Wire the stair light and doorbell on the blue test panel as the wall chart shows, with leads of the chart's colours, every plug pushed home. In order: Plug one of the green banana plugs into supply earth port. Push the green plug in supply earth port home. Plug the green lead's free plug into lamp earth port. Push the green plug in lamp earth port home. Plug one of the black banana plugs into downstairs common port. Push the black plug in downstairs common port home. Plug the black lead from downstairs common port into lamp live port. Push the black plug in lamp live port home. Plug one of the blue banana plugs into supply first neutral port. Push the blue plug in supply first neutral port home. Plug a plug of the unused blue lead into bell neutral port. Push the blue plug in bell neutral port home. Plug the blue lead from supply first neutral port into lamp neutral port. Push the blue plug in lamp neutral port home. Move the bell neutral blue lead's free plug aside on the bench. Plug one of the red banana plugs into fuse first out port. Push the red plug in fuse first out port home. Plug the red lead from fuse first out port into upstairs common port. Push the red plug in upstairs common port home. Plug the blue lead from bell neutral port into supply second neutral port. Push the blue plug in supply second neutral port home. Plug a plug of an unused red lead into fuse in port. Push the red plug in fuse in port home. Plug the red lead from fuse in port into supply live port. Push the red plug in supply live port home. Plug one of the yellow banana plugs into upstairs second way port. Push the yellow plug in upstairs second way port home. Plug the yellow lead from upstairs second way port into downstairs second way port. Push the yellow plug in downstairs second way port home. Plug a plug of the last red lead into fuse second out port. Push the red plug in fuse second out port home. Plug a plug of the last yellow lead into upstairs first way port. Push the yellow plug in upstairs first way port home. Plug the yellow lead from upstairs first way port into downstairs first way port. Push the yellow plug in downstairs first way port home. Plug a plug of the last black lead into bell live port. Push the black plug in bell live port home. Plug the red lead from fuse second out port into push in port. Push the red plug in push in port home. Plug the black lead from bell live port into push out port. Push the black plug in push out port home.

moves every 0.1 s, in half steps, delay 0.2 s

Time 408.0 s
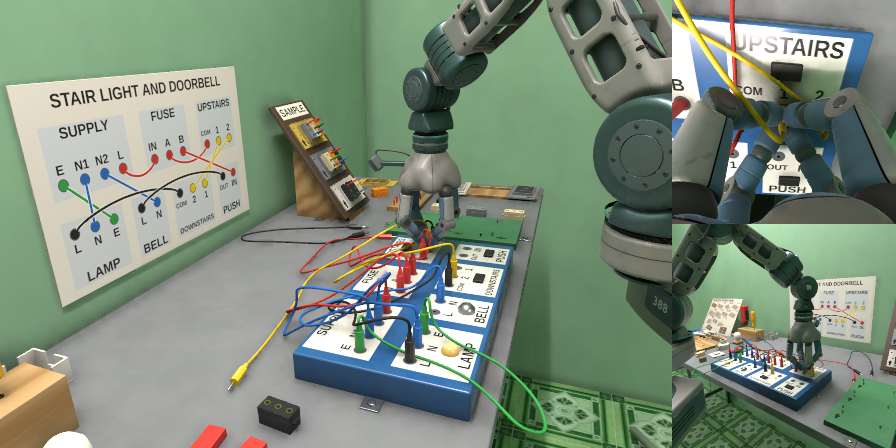C519 R540585463500600501590500543004t500487653i512500653m500510652r489500653e568477412

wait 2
R499514499t500522485i466500472m500468473r534500472
R499510499t500520487i469500476m500471477r531500476
Rt500513493i478500485m500479486r523500485
Rt500501499i496500497m500497498r504500497
Rt500491504i510500504m500511505r490500504
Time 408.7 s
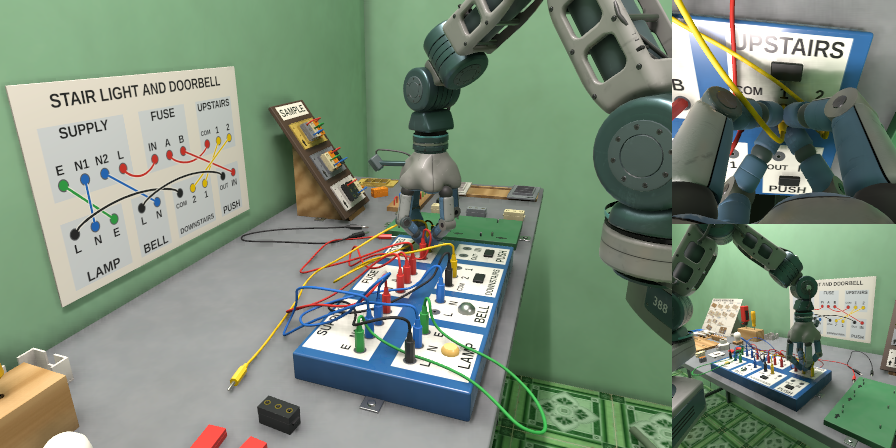C519 R540585463500600501590500543005t500486654i512500653m500510653r488500653e568477412

Rt500490504i512500504m500514505r488500504
Rt500490504i513500505m500515505r487500504
R500498500t500496501i511500504m500507502r493500502
R500478500i508500503m500502500r498500501
R500458500t500501500m500499500r501500500
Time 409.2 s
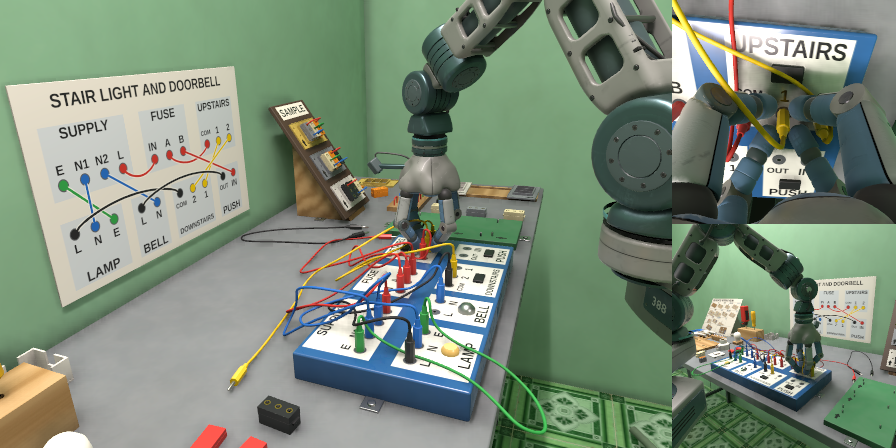C519 R540586463500600500590500543030t500476658i524500657m500525658r476500657e567477412

R499438499
R496426499i501500500m500499500
R489422497i496500499
R483424492
